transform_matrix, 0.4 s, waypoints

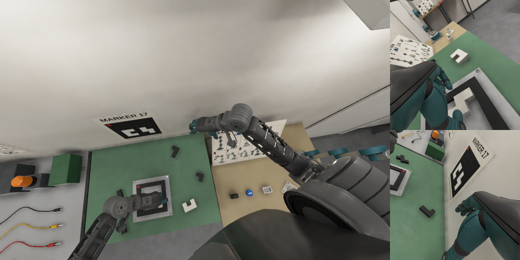R 362 -188 227, 0 0 -100, 76 65 0, 96, tips 15 -12 123, 21 106 124, 4 106 125, -13 107 122. L 253 170 35, -1 0 -100, 41 91 0, 29, tips 16 -17 107, 16 -77 108, 6 -44 74, -10 -40 65. Base. Head -34 69. Camera 206 -32 840, 30 -20 -93, -56 -83 0
right matrix: -0.647 0.762 -0.005 0.362 0.762 0.647 0.002 -0.188 0.004 -0.002 -1.000 0.227; gripper: 0.096; thumb: 0.015 -0.012 0.123; index: 0.021 0.106 0.124; middle: 0.004 0.106 0.125; ring: -0.013 0.107 0.122
left matrix: -0.913 0.408 -0.013 0.253 0.408 0.913 0.004 0.170 0.013 -0.002 -1.000 0.035; gripper: 0.029; thumb: 0.016 -0.017 0.107; index: 0.016 -0.077 0.108; middle: 0.006 -0.044 0.074; ring: -0.010 -0.040 0.065
base: 0.000 0.000 0.000
head: -0.600 1.201

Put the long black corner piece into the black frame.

right matrix: -0.647 0.762 -0.005 0.362 0.762 0.647 0.002 -0.188 0.004 -0.002 -1.000 0.226
left matrix: -0.920 0.391 -0.013 0.257 0.391 0.920 0.004 0.167 0.013 -0.002 -1.000 0.037; gripper: 0.023; thumb: 0.017 -0.022 0.107; index: 0.017 -0.072 0.108; middle: 0.006 -0.044 0.073; ring: -0.010 -0.040 0.066
